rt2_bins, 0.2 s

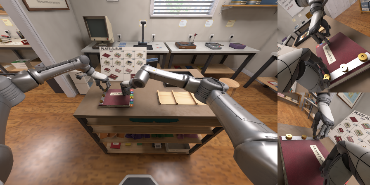R 635 109 43, 0 18 -98, 76 63 12, 0, tips 22 48 87, 18 54 135, 7 47 80, -11 44 72. L 690 264 52, 1 -1 -100, -11 99 -1, 10, tips 16 -36 134, 26 -65 135, 6 -60 134, -12 -47 60. Base. Head 0 42. Camera 139 2 516, 74 0 -67, 0 -100 0

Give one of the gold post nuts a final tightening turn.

0 128 129 134 128 128 128 255 128 128 128 128 128 128 128 128 128 128 128 128 129 129 130 128 128 128 233 128 134 129 129 124 129 128 127 127 128 128 128 128 128 128 128 128
